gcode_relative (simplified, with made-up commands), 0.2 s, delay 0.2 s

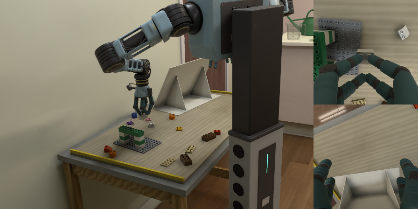R 352 -298 1048, 0 0 -100, 0 100 0, 112, tips 19 -66 131, 19 66 131, -19 66 131, -19 -66 131. L 385 192 899, 1 0 -100, 31 -95 1, 8, tips 18 11 130, 19 -13 131, -19 -5 128, -19 5 128. Base. Camera -916 1060 1465, 77 -55 -32, -60 -79 -7

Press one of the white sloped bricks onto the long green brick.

T2 G91 G1 X-3.3 Y14.2 Z3.5 A0.0 B-0.1 C7.8 S0.0
